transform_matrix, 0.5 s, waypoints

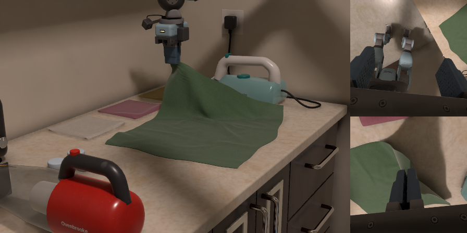R 558 -737 162, 0 0 -100, -69 -72 0, 2. L 583 -84 489, 0 0 -100, 0 -100 0, 94. Camera 830 697 440, -18 -94 -29, -98 20 -2
right matrix: 0.722 -0.692 -0.002 0.558 -0.692 -0.722 -0.004 -0.737 0.001 0.004 -1.000 0.162; gripper: 0.002
left matrix: 1.000 0.000 0.000 0.583 0.000 -1.000 0.000 -0.084 0.000 0.000 -1.000 0.489; gripper: 0.094

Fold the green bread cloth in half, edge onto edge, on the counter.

right matrix: 0.722 -0.691 -0.002 0.640 -0.691 -0.722 -0.001 -0.651 -0.001 0.002 -1.000 0.174; gripper: 0.003
left matrix: 1.000 0.000 0.000 0.584 0.000 -1.000 0.000 -0.084 0.000 0.000 -1.000 0.488
